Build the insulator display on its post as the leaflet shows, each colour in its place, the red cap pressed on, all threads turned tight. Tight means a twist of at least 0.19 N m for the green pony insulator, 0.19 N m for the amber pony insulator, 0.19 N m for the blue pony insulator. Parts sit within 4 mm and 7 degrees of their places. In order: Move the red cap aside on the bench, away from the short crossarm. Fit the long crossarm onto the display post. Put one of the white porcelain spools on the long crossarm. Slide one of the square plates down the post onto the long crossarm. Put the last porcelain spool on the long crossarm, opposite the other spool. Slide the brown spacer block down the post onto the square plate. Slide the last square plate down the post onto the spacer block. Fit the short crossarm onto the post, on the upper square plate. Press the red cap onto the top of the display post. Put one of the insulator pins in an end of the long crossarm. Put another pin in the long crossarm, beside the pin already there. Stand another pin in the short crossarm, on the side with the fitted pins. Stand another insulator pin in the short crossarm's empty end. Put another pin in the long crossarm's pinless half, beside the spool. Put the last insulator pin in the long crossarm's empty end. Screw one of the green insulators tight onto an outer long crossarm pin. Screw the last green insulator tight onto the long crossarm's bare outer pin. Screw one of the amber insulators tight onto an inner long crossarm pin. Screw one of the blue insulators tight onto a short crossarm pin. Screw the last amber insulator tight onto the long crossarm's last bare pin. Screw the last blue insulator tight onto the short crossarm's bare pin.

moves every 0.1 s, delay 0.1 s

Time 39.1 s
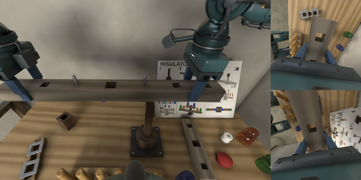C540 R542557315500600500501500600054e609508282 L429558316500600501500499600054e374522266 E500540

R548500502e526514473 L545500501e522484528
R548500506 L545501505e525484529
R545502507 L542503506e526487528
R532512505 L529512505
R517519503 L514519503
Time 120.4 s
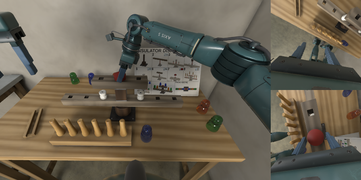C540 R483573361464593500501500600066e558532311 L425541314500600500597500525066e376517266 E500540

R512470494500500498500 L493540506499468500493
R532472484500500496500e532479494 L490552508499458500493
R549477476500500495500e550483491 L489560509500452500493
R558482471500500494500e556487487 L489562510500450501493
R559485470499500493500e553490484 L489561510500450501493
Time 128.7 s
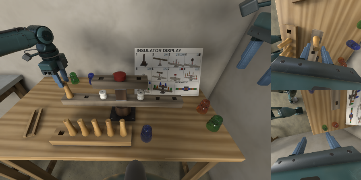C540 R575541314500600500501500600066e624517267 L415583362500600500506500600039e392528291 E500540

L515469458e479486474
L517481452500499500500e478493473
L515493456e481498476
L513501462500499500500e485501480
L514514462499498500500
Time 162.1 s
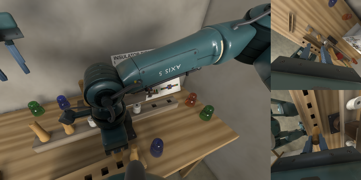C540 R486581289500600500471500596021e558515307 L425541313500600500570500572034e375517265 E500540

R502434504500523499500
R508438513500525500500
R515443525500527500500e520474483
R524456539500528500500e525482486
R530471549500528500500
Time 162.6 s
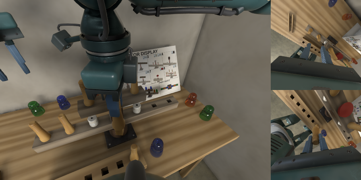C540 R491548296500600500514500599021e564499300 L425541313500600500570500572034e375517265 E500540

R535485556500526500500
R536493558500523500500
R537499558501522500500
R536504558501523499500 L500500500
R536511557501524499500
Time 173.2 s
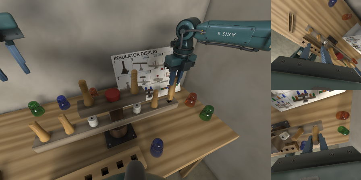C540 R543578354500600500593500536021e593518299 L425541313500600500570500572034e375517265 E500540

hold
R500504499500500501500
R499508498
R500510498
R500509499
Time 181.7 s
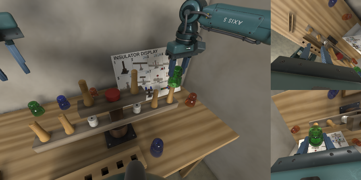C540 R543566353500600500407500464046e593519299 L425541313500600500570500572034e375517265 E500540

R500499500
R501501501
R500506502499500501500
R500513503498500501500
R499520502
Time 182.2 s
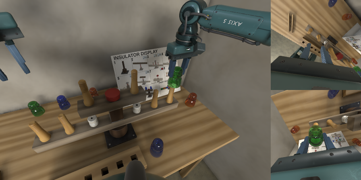C540 R543567354499600500407499464046e594520299 L425541314500600500570500572034e375517265 E500540

R500523501
R500525499e503507500
R501523499
R500518499
R500512500
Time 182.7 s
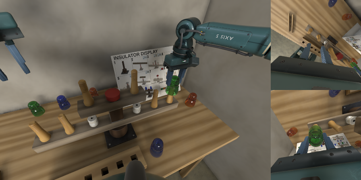C540 R543579354499600498407498464046e594524300 L425541313500600500570500572034e375517265 E500540

R500506500
hold
hold
hold
R500500500500513500500
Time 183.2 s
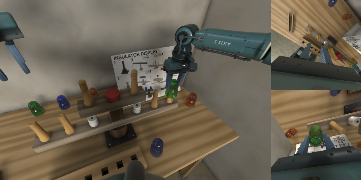C540 R543582354499600499407498464046e595526300 L425541314500600500570500572034e375517265 E500540

R500500500499527500500
R500500500499540500500
R499500500499548500500
R499500500499553500500e498494500
R499500501499554500500
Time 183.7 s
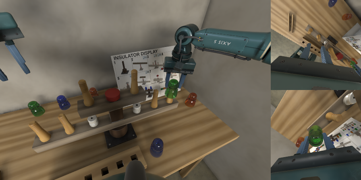C540 R543582354499600498403499524046e594525300 L425541314500600500570500572034e375517265 E500540

R499501501499554500500
R499501501499554500500
R499501500499554500500
R499501500499554500500e499494499
R499500500499554500500
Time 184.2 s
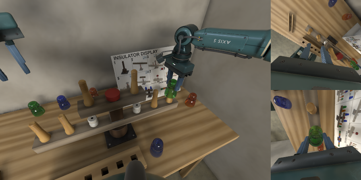C540 R543583355499600498465501594046e594523300 L425541314500600500570500572034e375517265 E500540

R499500500499554500500
R500501500499554500500
R500501501499554500500e497494500
R499500501498554500500
R499500500498554500500
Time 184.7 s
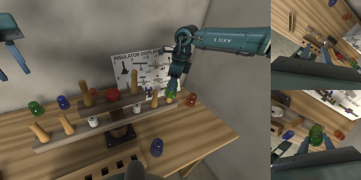C540 R543583355499600499556502583046e593520300 L425541314500600500570500572034e375517265 E500540

R499500500499554500500
R499500500499554500500e497493499
R499500500499554500500
R499500500499554500500
R499500501499554501500
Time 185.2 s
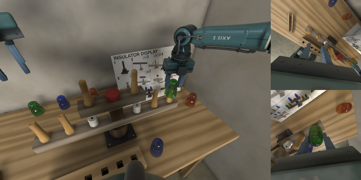C540 R543583355500600499600500501046e591516300 L425541314500600500570500572034e375517265 E500540

R499501501499554501500e497493499
R499500501499554501500
R499500500499554501500
R499500500499554501500
R499500500500554501500e496491498
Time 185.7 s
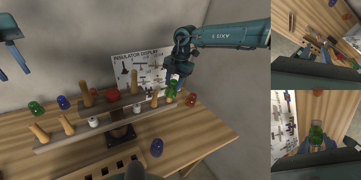C540 R543583355499600498558499418046e589513299 L425541314500600500570500572034e375517265 E500540

R500500501500554500500
R500500501499554500500
R500500501499554500500
R500500501500550500500
R500500500500533500500
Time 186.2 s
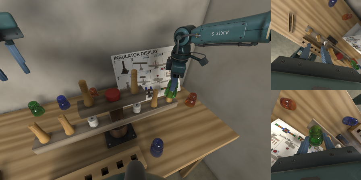C540 R542583355499600498466497406046e586509299 L425541313500600500570500572034e375517265 E500540

hold
hold
hold
R500500500501493500510
R500500500501484500500
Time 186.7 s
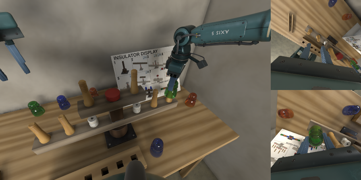C540 R542583355498600498449497414046e586508298 L425541314500600500570500572034e375517265 E500540

R500501500501468500500
R500501500500453500500e504506501
R500501500500446500500
R500500500501444501500
R500500500501444501500
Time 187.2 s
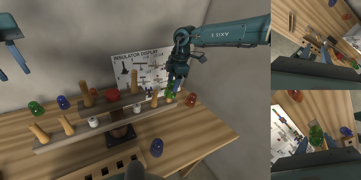C540 R542584355499600498518498402056e587510299 L425541314500600500570500572034e375517265 E500540

R500500500501444501500
R500500500501444500500
R500500500501444500500
R500500500501444500500e502505501
R500500500501444501500
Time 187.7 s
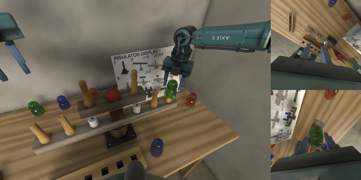C540 R542584355499600498592501462056e590516300 L425541314500600500570500572034e375517265 E500540

R500500500501444501500
R500501500501444500500
R499500500501444500500
R500500500501444500500
R500500500501444501500e502504500
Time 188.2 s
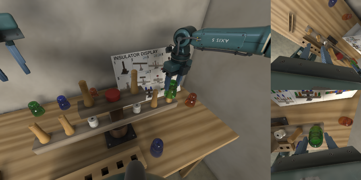C540 R542584355499600498582502557056e592519300 L425541313500600500570500572034e375517265 E500540

R500501500501444501500
R500500500501444500500
R500500500501444500500
R500500500501444500500
R500500500500444501500
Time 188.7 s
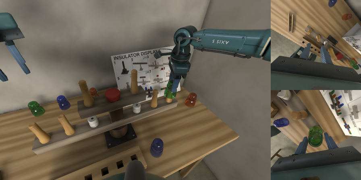C540 R542584355499600499496501600056e593522301 L425541314500600500570500572034e375517265 E500540

R500500500501443500500e500503501
R500500500501443500500
R500500500501444500500
R500500500500444501500
R500500500501444501500
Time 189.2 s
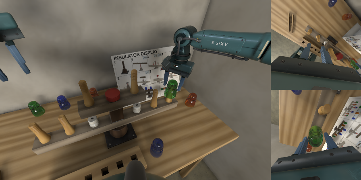C540 R542584355499600498414500550056e593525301 L425541314500600500570500572034e375517265 E500540

R500500500501444500500e500501500
R500500500501444500500
R499500500501447500500
R500501500500466500500
R500500500500487500500
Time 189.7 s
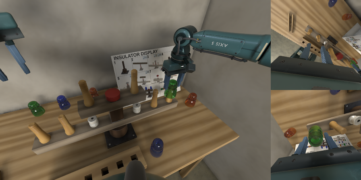C540 R542584355499600498409498458056e594527301 L425541313500600500570500572034e375517265 E500540

hold
hold
R500500500500505500484
R500500500500512500500
R500500500500529500500
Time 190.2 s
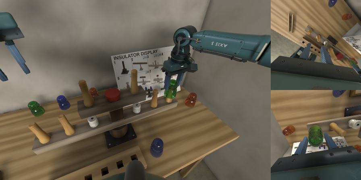C540 R542584355499600498409498458050e593527301 L425541314500600500570500572034e375517265 E500540

R500500500499546500500
R500501500499555500500e499493499
R500501500499556499492
R500500500499556499500
R500500500498557500500
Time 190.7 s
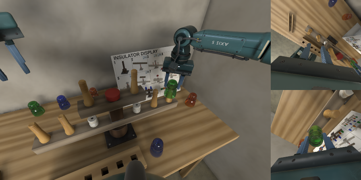C540 R542584356499600499408499540046e593525301 L425541314500600500570500572034e375517265 E500540

R500501500498557500500
R499501500499557500500
R499500499499557500500e499493499
R499500499498557500500
R499500500498557500500
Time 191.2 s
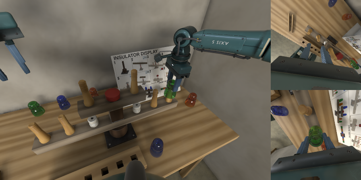C540 R542584355499600499485501599046e593523301 L425541314500600500570500572034e375517265 E500540

R500501500498556500500
R500501499499556500500
R499500499499557500500e498493499
R499500500498557500500
R499500500498557501500
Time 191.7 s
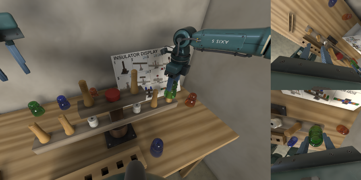C540 R542585355500600499576501565046e592520300 L425541314500600500570500572034e375517265 E500540

R499501500499557501500
R499500499499557501500e498492498
R499500500499557501500
R499500500499556501500
R499500500499556501500
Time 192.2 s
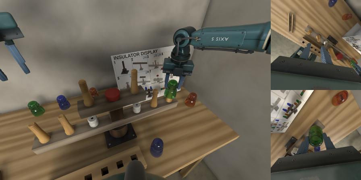C540 R543585355500600498595500470046e590516300 L425541313500600500569500572034e375517265 E500540

R499500500500557501500
R499500500500557501500e497490498
R499500501500557501500
R499500501500557500500
R499500501500557500500
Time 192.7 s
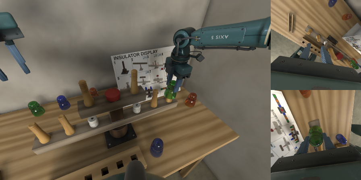C540 R542585355499600498526498403046e588512299 L425541314500600500570500572034e375517265 E500540

R500500501500557500500
R501500500500553500500
R501500500500534500500
R500500500500514500500
hold
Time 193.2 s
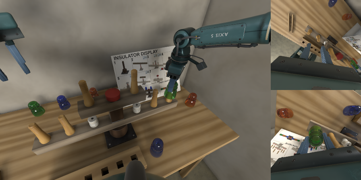C540 R542585355498600498448498415046e586509299 L425541314500600500570500572034e375517265 E500540

hold
R500500500500493500510
R500500500501483500500
R500500501501467500500
R500501500501453500500e503506501
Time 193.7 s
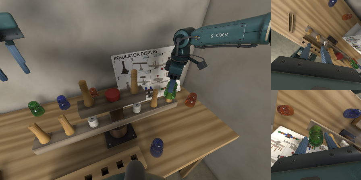C540 R542585355498600499461498408056e587509299 L425541314500600500570500572034e375517265 E500540

R500501500500446500500
R501500500501444501500
R500499500501444501500
R500500500501444500500
R499500500501443500500
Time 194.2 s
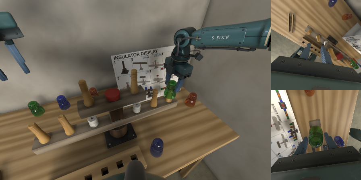C540 R542585355498600498554500416056e589513299 L425541314500600500570500572034e375517265 E500540

R500501500501443501500e503505501
R501500500501444501500
R500500499501444500500
R499501500501444500500
R499500500501443500500
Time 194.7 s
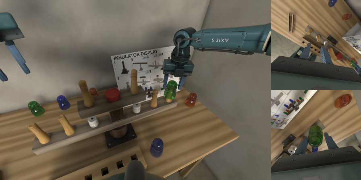C540 R542585355499600498600501501056e591517300 L425541314500600500570500572034e375517265 E500540

R501500500501443501500
R500500500501444501500
R500500500501444500500
R500500500501444500500e500503501
R500500500501444500500
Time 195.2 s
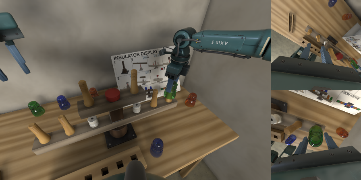C540 R542585355499600499553502585056e592522301 L425541313500600500570500572034e375517265 E500540

R500500500501443501500
R500500500501443501500
R500500500501444500500
R500500500501444500500
R499501500500443500500e499503501
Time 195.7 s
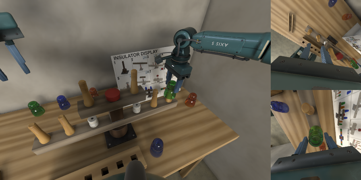C540 R542585355499600499457500590056e593524301 L425541314500600500570500572034e375517265 E500540

R500500500501444500500
R500500500501444501500
R500500500501444501500
R500500500501443500500
R500500500501443500500e499501501
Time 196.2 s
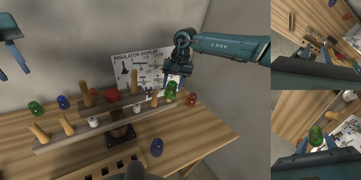C540 R542585355498600498401498512056e594527301 L425541314500600500570500572034e375517265 E500540

R500500500501447500500
R500500500500466500500
R500500500500487500500
hold
hold
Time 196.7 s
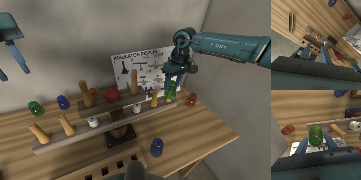C540 R542585355499600498412498453056e594528301 L425541314500600500570500572034e375517265 E500540

R500500500500504500484
R500500500500512500500
R500501500500529500500
R500501500499546500500
R500501500499555500500
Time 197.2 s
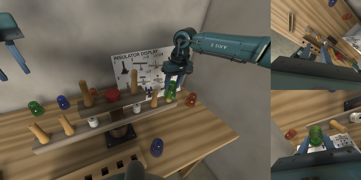C540 R542585356498600499402498479046e594527301 L425541314500600500570500572034e375517265 E500540

R500500499499557499492e498494500
R500500499498557499500
R500500500498557500500
R500501500499557500500
R500501500499557500500e499493499
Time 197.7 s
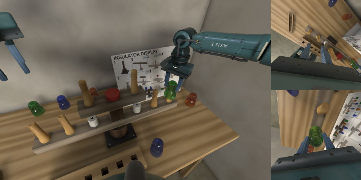C540 R542585355498600499431500572046e593525301 L425541313500600500570500572034e375517265 E500540

R500500500498557500500
R500500500498557500500
R500501499498557499500
R500501499498557499500
R500500499498557500500e497493500
